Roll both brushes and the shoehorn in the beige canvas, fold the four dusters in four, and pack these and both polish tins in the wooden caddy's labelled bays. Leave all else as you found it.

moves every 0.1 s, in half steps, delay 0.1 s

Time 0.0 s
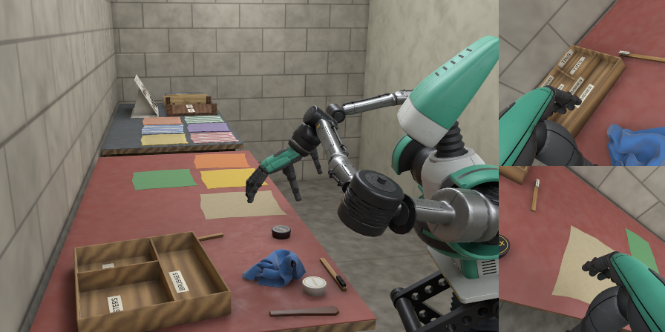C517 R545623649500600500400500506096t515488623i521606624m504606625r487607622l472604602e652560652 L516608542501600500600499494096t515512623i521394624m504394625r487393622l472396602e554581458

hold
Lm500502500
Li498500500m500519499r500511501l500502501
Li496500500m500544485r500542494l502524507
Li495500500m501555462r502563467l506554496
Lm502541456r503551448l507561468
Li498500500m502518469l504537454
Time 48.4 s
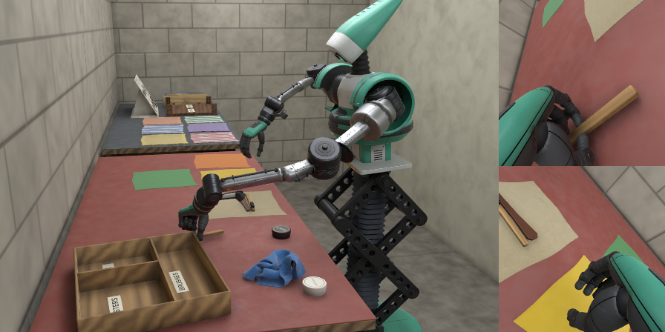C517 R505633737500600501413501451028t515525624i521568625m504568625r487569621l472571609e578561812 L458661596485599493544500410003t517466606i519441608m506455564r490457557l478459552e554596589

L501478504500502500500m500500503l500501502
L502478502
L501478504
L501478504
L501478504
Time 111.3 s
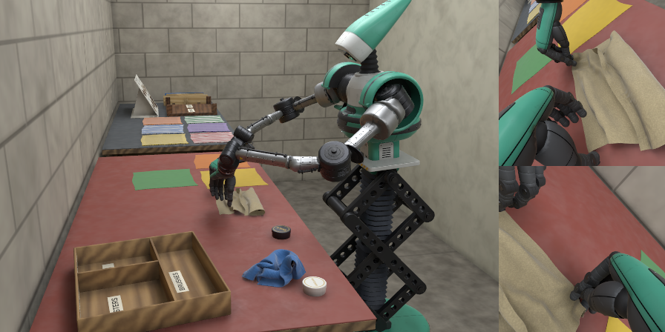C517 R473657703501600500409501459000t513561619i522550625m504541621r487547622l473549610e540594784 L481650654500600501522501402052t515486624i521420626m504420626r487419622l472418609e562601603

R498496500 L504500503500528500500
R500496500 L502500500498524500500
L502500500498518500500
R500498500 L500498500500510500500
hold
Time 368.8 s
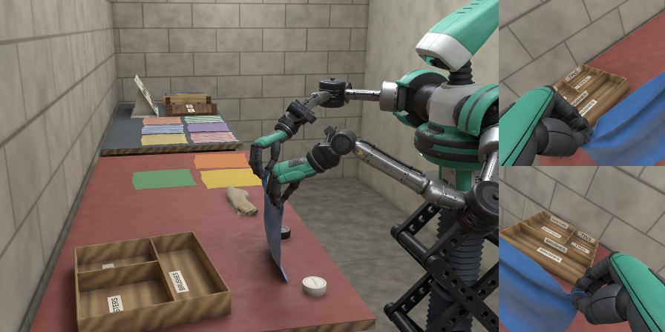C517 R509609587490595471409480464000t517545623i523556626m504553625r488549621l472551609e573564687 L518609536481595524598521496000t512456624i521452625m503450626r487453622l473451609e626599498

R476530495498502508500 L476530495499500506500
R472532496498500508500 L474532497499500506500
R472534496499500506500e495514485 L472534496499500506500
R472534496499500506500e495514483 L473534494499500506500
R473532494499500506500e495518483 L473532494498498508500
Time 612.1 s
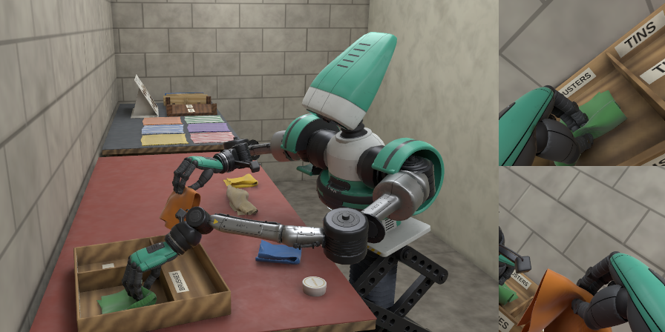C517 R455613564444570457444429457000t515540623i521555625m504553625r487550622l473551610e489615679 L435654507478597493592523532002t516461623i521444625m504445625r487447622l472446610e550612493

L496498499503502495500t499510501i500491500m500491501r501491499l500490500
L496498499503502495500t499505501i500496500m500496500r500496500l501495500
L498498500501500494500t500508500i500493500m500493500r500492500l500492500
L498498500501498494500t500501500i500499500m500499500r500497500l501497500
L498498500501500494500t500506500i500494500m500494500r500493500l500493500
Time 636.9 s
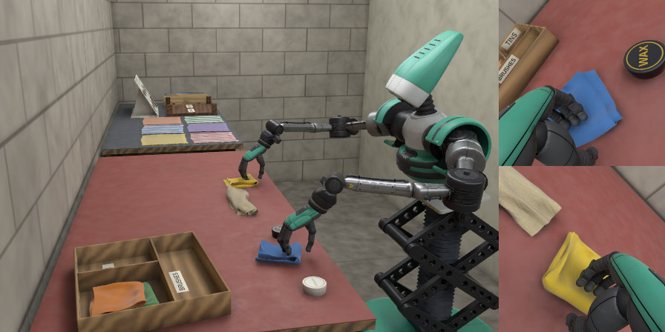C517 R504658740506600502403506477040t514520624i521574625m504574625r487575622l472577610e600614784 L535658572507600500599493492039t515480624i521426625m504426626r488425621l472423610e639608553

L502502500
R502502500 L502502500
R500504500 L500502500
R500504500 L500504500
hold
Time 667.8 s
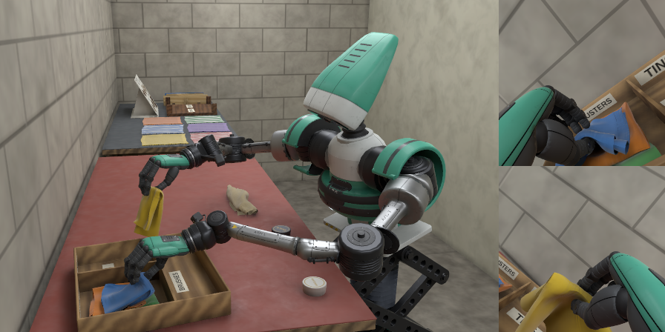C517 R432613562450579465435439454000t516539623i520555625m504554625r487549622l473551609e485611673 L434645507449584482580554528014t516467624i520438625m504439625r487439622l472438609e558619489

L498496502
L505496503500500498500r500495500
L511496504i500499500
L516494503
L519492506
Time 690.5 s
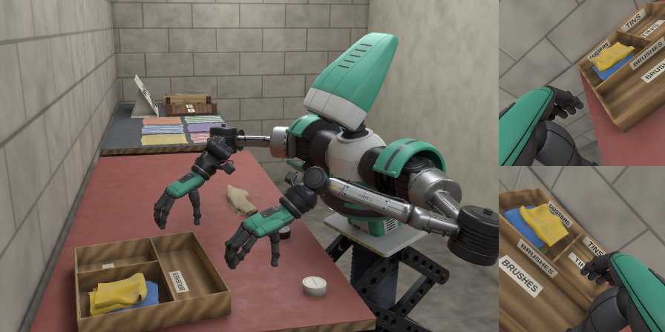C517 R454633560490599494415489449086t515497625i521597625m504597625r487597622l472598605e479599662 L501629495485599497595515527086t515503625i521402626m504403626r487402622l472403606e610602469

R518504540502496500500 L504516521501486496500
R517506538502496500500l500500501 L504518519501488496500
R514504533500496498500 L505514515499490496500
R512504529 L503512513501490496500
R511502525502498498500 L504510511500492498500
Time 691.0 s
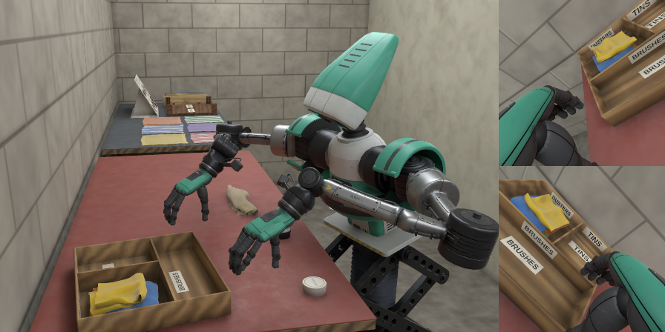C517 R458634570491599494417489446086t515497625i521597625m504597625r487597622l472598605e483599672 L503633499489599495591512539086t515503625i521402626m504403626r487402622l472403606e605604469

R509502518 L504510511500494498500
R505500513500498500500 L503506507500496498500
R502500509 L501502504
L500500502500498500500
hold
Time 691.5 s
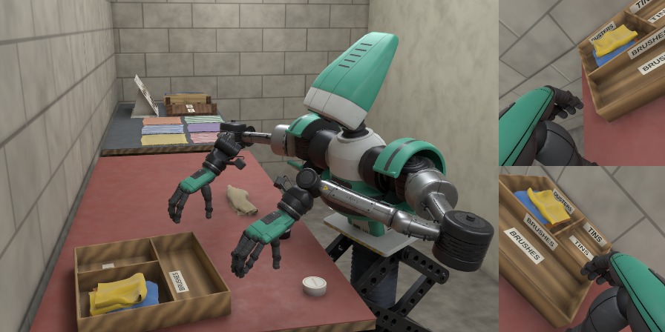C517 R460635574492599494417490445086t515497625i521597625m504597625r487597622l472598606e485599676 L503635502490599496590510543086t515503625i521402626m504403626r487402622l472403606e603605469

L500500500
hold
hold
B495503496
B487508489
B478514480
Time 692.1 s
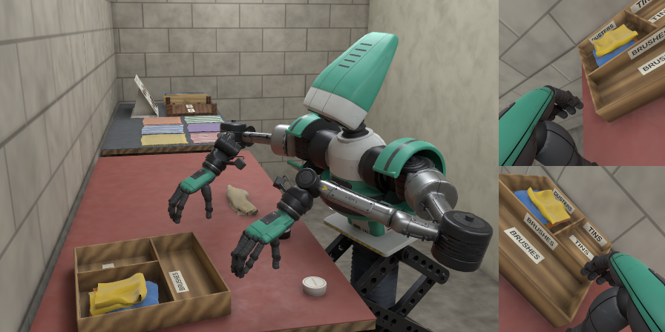C517 R461636575492600495417490445086t515497625i521597625m504597625r487597622l472598606e489599677 L503636502491599496590510543086t515503625i521402626m504403626r487402622l472403606e604605469

B470520473
B463525468
B458529463
B454531459
B452533456
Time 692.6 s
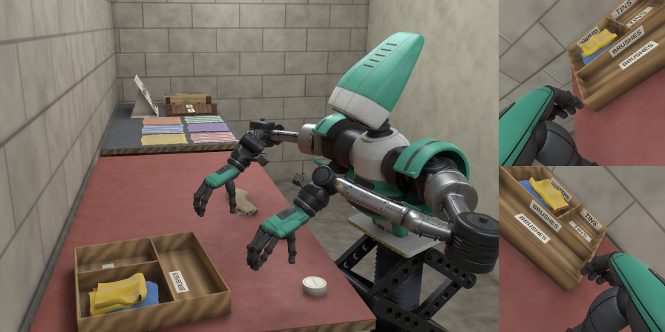C517 R482635588491600496411490455086t515497625i521597625m504597625r487597622l472598606e525599687 L516635511490599497594510532086t515503625i521402626m504403626r487402622l472403606e612605466

B452533456
B453532457
B455530460
B460527464
B466523469
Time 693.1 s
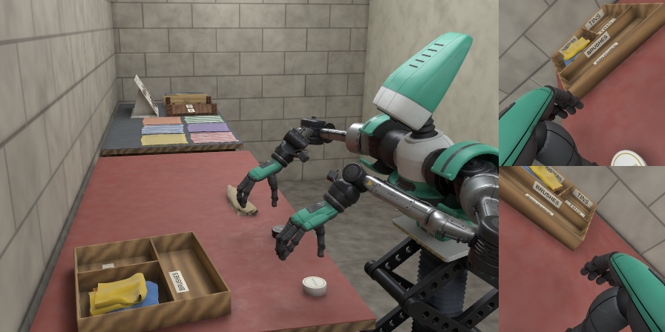C517 R513635602490599497405490470086t515497625i521597625m504597625r487597622l472598606e569599693 L534635521489599498598511516086t515503625i521402626m504403626r487402622l472403606e620605461

B473518476
B481513483
B490507491
hold
hold
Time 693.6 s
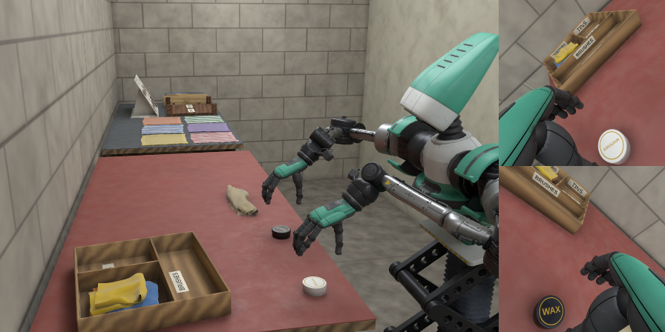C517 R526635606490599498403490477086t515497625i521597625m504597625r487597622l472598606e585599693 L542635523489599499599511510086t515503625i521402626m504403626r487402622l472403606e623605459

hold
R502498500
hold
hold
hold
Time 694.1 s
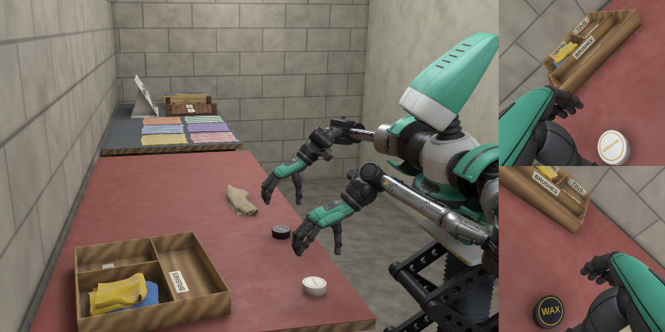C517 R526635606490599498403490477086t515497625i521597625m504597625r487597622l472598606e585599693 L541635523489599499599511510086t515503625i521402626m504403626r487402622l472403606e623605459

hold
R500504500t500501500i500499500r500497500l500498501 L500504500t500497500i500503500m500503500r500503500l500501501
R500508498t501505501i500496501m500499500 L500508500
R500516498t500501500i500497500m500498500r500499500 L500516502
R501524496t500501500i500498500m500499500r500500499 L498522502t500496501
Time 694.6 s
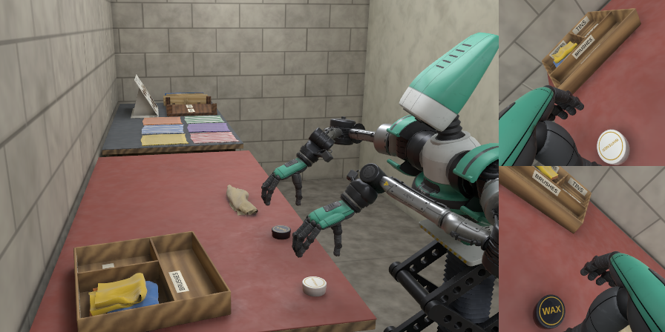C517 R526636606490599498403490477082t515499625i521595626m504597625r487595622l472596606e585599693 L541636524489599499599511510081t515501625i521405626m504405626r487405622l472404607e623605459

R501530496t500509501i500496501m500497500 L498528502t500500499l500499500
R499532496t500499500i500501500m500499500 L498532502t500496500m500501500l500500501
R499534496t500505500i500496500m500498500 L498534502t500489501i500504501m500503500
R501534496t500495499i500502499m500499500 L498532502t500502500i500500499m500500499
R500530498t500501500i501500500m500498500 L500530502l500501501
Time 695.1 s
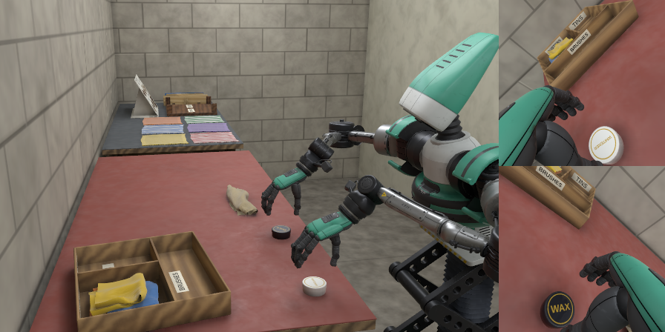C517 R525645605490600498403490477075t515503625i521591626m504594625r487595621l472596607e584602693 L540645524490599499599511510071t515493625i521407626m504407626r487405622l472405607e624608459

R500528498t500497499i500503500m500501500 L500528502i500498499
R500526498t500498499m500501500 L500526500
R500526500 L500526500l500499500
R500524500 L500526500
R502524500 L500524500
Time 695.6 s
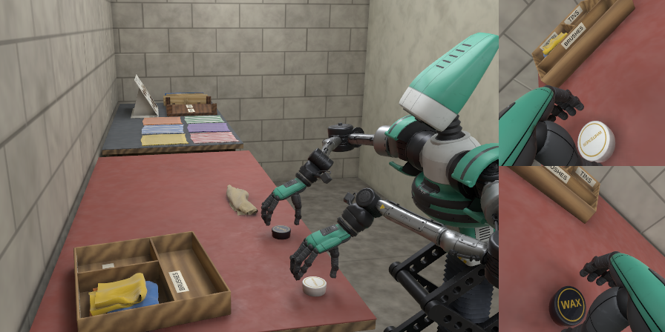C517 R525653605490599498403490477080t515499624i521594626m504594625r487595621l472596607e584605692 L540653524489599499599511510080t515500625i521406625m504406625r487405622l472405607e624611460

R502522500 L502522498
R500520500 L500518498
R500516500 L500514500
R500510500 L500510502
hold
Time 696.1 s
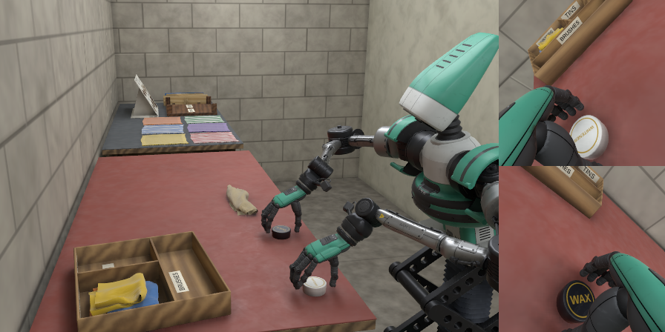C517 R526658605490600498403490477080t515499624i521594626m504594625r487595621l472596607e585607692 L540658524489599499599511510080t515500625i521406625m504406625r487405622l472406607e625613460

hold
Rt500503500i500499500m500497500r500497501l500498501 Lt500498500i500503500m500503501r500502500l500501500
Rt500504501i501500500m500499500 Lt500497500i500502500m500502500r500503500
Rt501511501i500496500m500498500l500498501 Lt500490501i500505501m500503501
Rt500501500i500501500m500500499r500499500 Lt500499500i500502500m500501500
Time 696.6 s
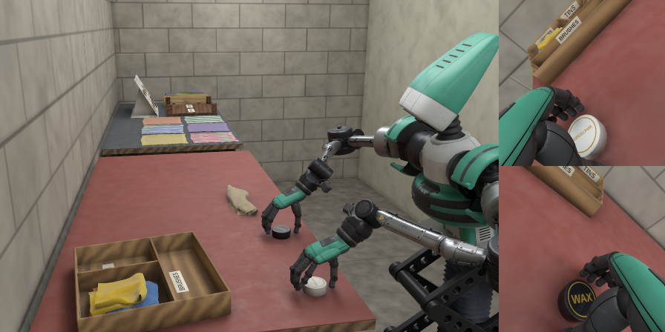C517 R526658605490599498403490477074t515504625i521593626m504593625r487592622l472594607e584607692 L540658524489599499599511510074t515497625i521408626m504408625r487408622l473410609e625613460

Rt500506500i500498500m500498500 Lt500493500i500505500m500503500l499497499
Rt500496499m500499500 Lt500504500i500499500m500500499
Rt500499500i500499500m500497501r500498500l500498501 Lt500501500i500501500m500502500r500502500l499499500
Rt500499500i500501500m500499500r500497500 Lr500503500
Rt500507500i500498500m500498500l500498501
Rt500500499i500499500 Lt500500499
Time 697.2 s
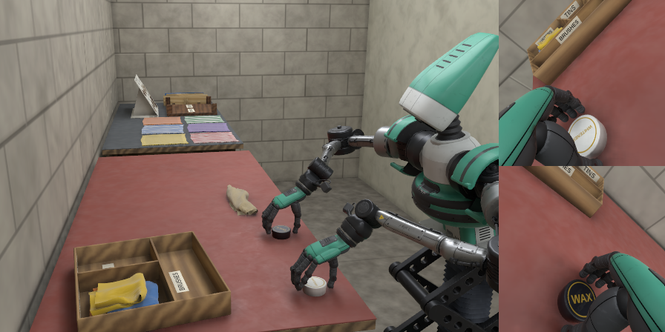C517 R526658605490599498403490477070t515506625i521592626m504590625r487590622l472592608e585607692 L540658524489599499599511510069t515495625i521412626m504411625r487411622l472409609e625613460

Rt500502500
Rt500496500i500498500
Rt500501500i500499500m500497500r500498500l500498501 Lt500498500i500502500m500503500r500502500l500502501
Ri500496500 Lt500495500i500501500m500501500
Rt500502500i500501500m500499500r500498500 Lt500489500i500505500m500503500
Rt500509500i500496500m500498500 Lt500497500i500501500m500501500
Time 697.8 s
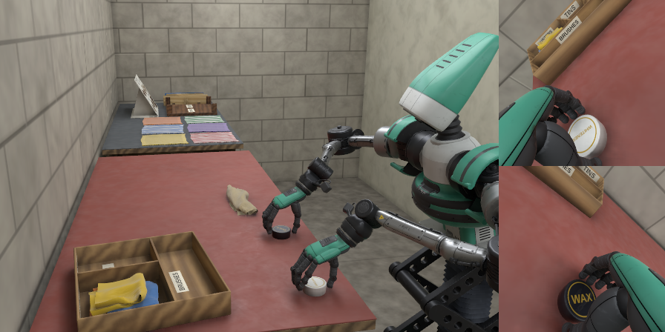C517 R526658605490599498403490477065t515508624i521588626m504587625r487587622l472589609e585607692 L540658524489599499599511510062t515491624i521414626m504413625r487413622l472411609e625613460

Rt500502500i500498500m500497500r500498500l500498500 Li500501500m500503500r500502500l500502500
Ri500497500r500497500l500497500 Lt500502500i500501500r500503500l500503500
Rt499500500i500496500m500496500r500495500l500496500 Lt500498500i500502500m500503500r500502500l500501500
Rt500501500l500497500 Li500501500m500501500r500504500l500503500
Ri500496500 Lt501491500i500504500m500502500
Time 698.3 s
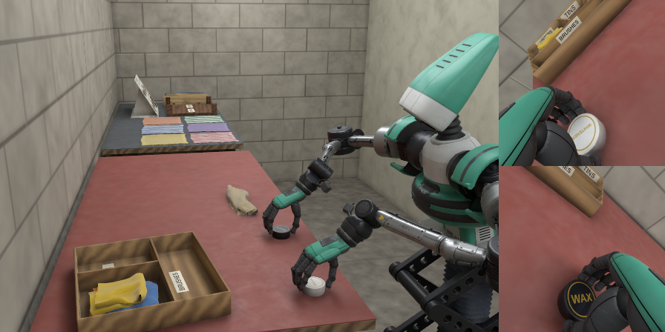C517 R526658605490599498403490477057t515511624i521583626m504583625r487583622l472584609e585607692 L540658524489599499599511510057t515488624i521416626m504416625r488416622l472414609e625613460

Rt500504500i500499500m500499500r500496500l500497500 Lt500499500i500501500m500501500
Rt501512499i500496499m500497499r500497500 Lt500492500i500504500m500503500r500504500l500504500
Rt501520497i500492499m500495499 Lt501486498i500508499m500505499
Lt501481497i500510499m500506499
Rt501520497i500488499m500491499r500497500l500497500
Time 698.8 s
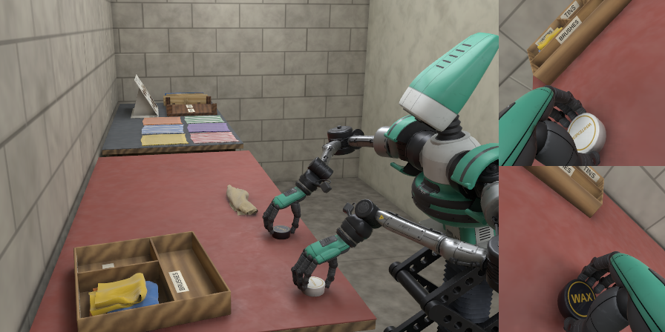C517 R526658605490600498403490477053t515515624i521583625m504583625r487579622l472581609e585607692 L540658524489599499599511510053t515485624i521417625m504417625r488421622l472419610e625613460

Rm500490499 Lt501481497i499512499m500508499r500503500l500502500
Ri499488499 Li499513499m501509499
hold
hold
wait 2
R500496500
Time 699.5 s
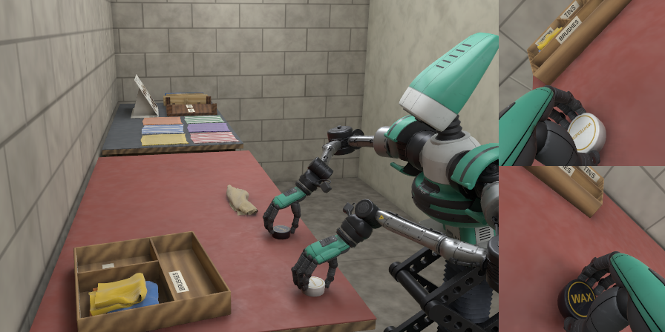C517 R526658605490599498403490477053t515514624i521582625m504582626r487577622l472579609e584607692 L540658524489599499599511510053t516485624i521418625m504417625r488424622l472421609e625613460

R500494500 L500494500
R500490500 L502490500
R500486500 L502486500
R502482500e500488502 L500482498
R502480502e501486504 L500480498t500480497i500512499
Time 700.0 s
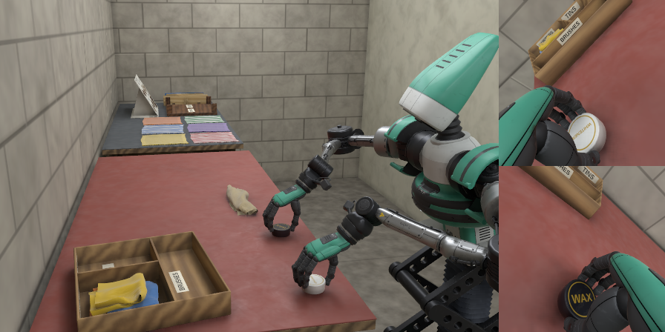C517 R525656605490599498403490477053t515514624i521582625m504582626r487577622l472579609e584606692 L540656524489599499599511510053t516485624i521418625m504417626r488424622l472421609e625612460

R502480500 L500478500
R502478500 L500478500
R500478500 L500478502
R500478500t500520497 L500478500500502500500e496486499
R499478504 L500478502
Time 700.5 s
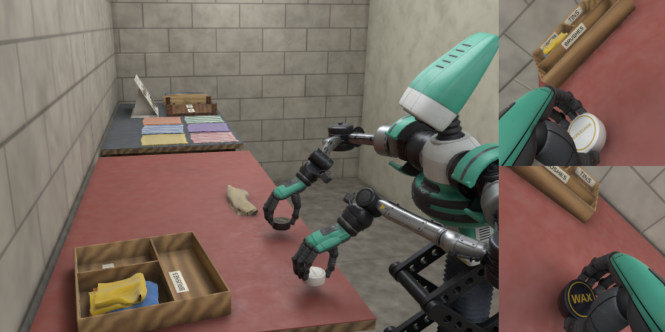C517 R525650605490599498403490477053t515514624i521582625m504582626r487577622l472579609e584604693 L540650524489599499599511509053t515485624i522418625m504417626r488424622l472421609e624610459

R498478510 L496478501500502500500
R496474518 L491474504500504500500
R495472525 L487472505500504500500
R493470533500500502500 L484470507500504500500
R492470537 L480470508500504500500
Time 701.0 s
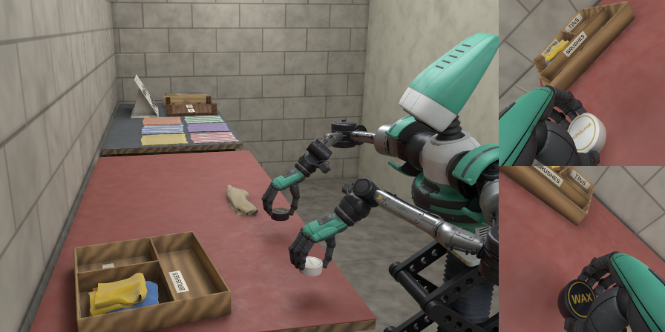C517 R524643611490599498403489477053t515514624i521582625m504582626r487577622l472579609e588601696 L537643525490599500599510506053t515485624i522418625m504417626r488424622l472421609e621608460

R492470539 L480470508
R490472541 L478470508498502500500
R490472539 L478474508500504500500
R490476537 L480476508
R491478533 L485478505500502500500
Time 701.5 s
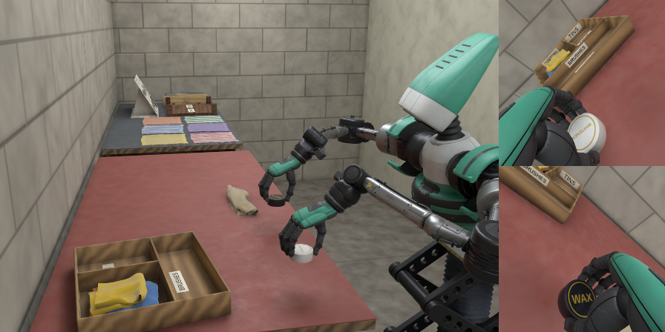C517 R522636621489599497403489477053t514514624i521582625m504582626r487577622l472579609e596598701 L531636528490599500599510503053t515485624i522418625m504417626r488424622l472421609e615607463

R494482529500502500500 L487480505
R496486522 L489486504500502502500
R498490512 L493492503
R499496506 L498496502
R500498502
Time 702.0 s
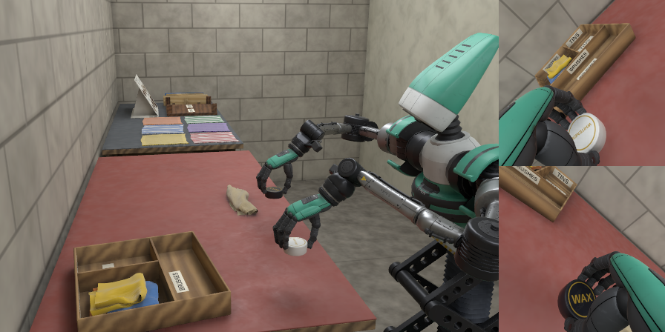C517 R520633626489599497403489478053t514514624i521582625m504582626r487577622l472579609e599598702 L529633529489599500599511502053t515485624i522418625m504417626r488424622l472421609e612606464

Lt502480497i499512499
hold
hold
B503498501
B507496504
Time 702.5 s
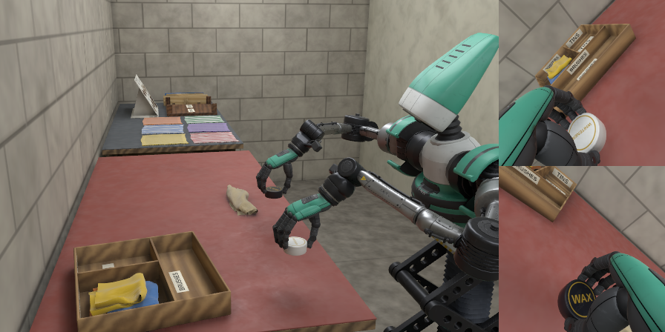C517 R520633626489599497403489478053t514514624i521582625m504582626r487577622l472579609e598598702 L529633529489599500599511502053t516485625i521418625m504417626r488424622l472421609e612606464

B513493507
B518490509
B523487511
B527484513
B531482515
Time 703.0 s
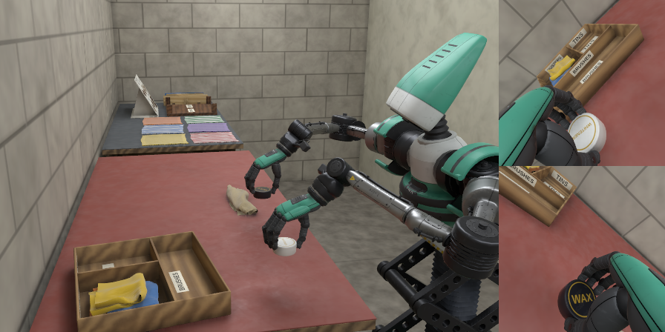C517 R507633625489599497404489474053t514514624i521582625m504582626r487577622l472579609e583598704 L519633528489599499599511506053t516485625i521418625m504417626r488424622l472421609e605606467

B534481517
B536480518
B538479518
B539479519
L500498500 B539478519
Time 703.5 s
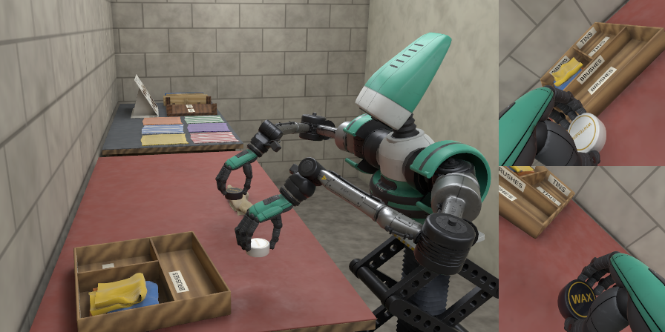C517 R483633622490599496406489468053t514514624i521582625m504582626r487577622l472579609e553598706 L502633526489599498599511512053t516485625i521418625m504417626r488424622l472421609e592606471

B539478519
B538479519
B535481518
B532482516
B529484514
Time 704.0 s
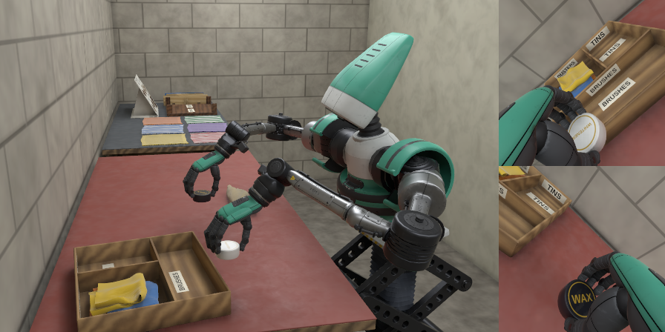C517 R459633617490599496408489461053t514514624i521582625m504582626r487577622l472579609e523598706 L484633523490599498598511519053t516485625i521418625m504417626r488424622l472421609e578606474

B525486512
B521488510
B516491508
B511494506
L504498499500500500500 B505497503
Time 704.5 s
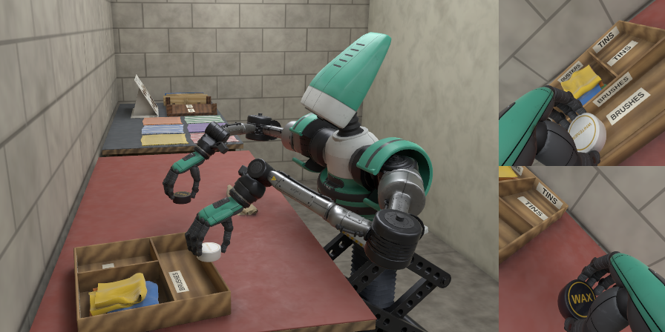C517 R446633614490599495410489458053t514514624i521582625m504582626r487577622l472579609e508598705 L475633520490599497597510523053t516485625i521418625m504417626r488424622l472421609e571606475

hold
hold
hold
hold
hold
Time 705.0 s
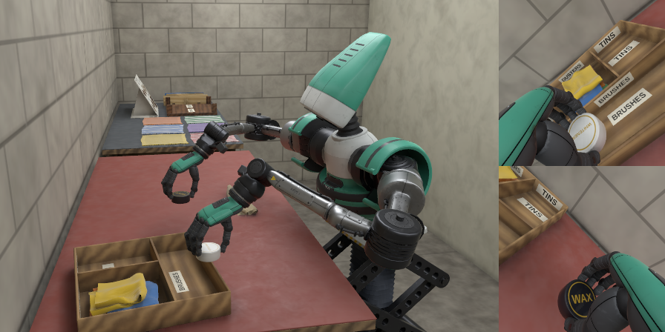C517 R447633614490599495410489458053t514514624i521582625m504582626r487577622l472579609e507598705 L475633520490599497597510523053t516485625i521418625m504417626r488424622l472421609e571606475

L495498503
L488498508
L475498513
L463500519t500480496
L454500525500498500500
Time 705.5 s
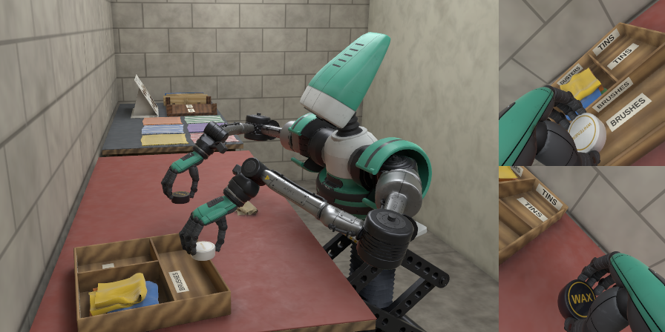C517 R447633614490599495410489458053t514514624i521582625m504582626r487577622l472579609e507598705 L470633523490599497597510523053t516485624i521418625m504417626r488424622l472421609e565607477

L445500530
L438500534
L434500535
L431500537500498502500
L427500538e437492548
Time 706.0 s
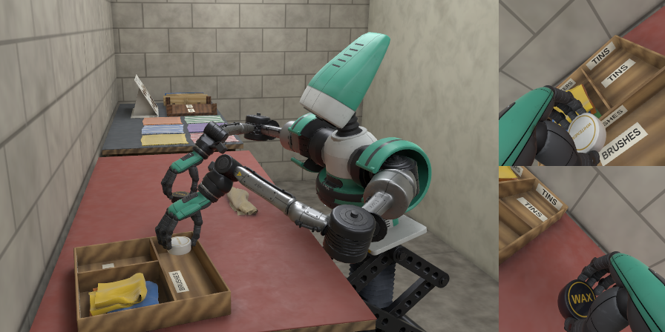C517 R447633614490599495410489458053t514514624i521582625m504582626r487577622l472579609e507598705 L453633532490600497597510524053t515485624i521418625m504417626r488424622l472421609e548608488

L427500540500498502500e438488553
L427500540e441490557
L429500539502498502500e447492561
L432502535e453490560
L438502532500498502500
